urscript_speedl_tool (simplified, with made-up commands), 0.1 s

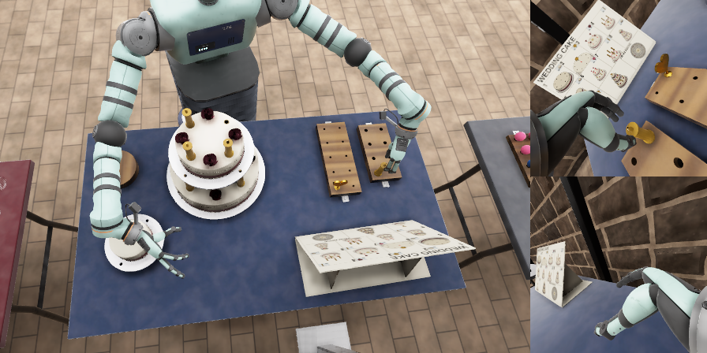R -191 953 200, 81 51 29, 33 0 -94, 81, tips 13 -1 104, 18 79 105, 3 128 86. L 461 997 490, 0 100 0, 15 0 99, 37, tips 13 -15 105, 17 -64 105, 3 -64 105. Base. Camera 1117, 4 92 39, 100 -5 0

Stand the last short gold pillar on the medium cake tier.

right: speedl(in_tool([0.000, 0.000, 0.000, 0.00, 0.00, 0.00]), a=5)
right: rq_move(0)
right: set_thumb([0.000, 0.000, 0.000])
right: set_index([0.000, 0.000, 0.000])
right: set_middle([0.000, 0.000, 0.000])
left: speedl(in_tool([0.008, 0.000, 0.113, 0.00, 0.00, 0.00]), a=5)
left: rq_move(171)
left: set_thumb([0.000, 0.000, 0.000])
left: set_index([0.000, 0.012, 0.000])
left: set_middle([0.000, 0.012, 0.000])
set_base([0.000, 0.000, 0.00])
